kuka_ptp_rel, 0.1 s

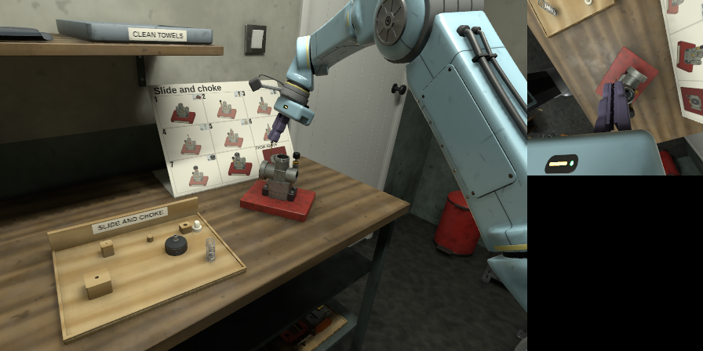R joints 15 41 -10 69 5 91 45, 657 -131 194, 11 41 -91, 97 -24 1, 2. Torso joints 509. Base. Camera 126 350 420, 69 -59 -42, -63 -77 6

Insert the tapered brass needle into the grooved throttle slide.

PTP_REL {A1 1.08, A2 0.96, A3 0.01, A4 -1.78, A5 -0.72, A6 1.48, A7 -1.04}
GRIP(2.9)
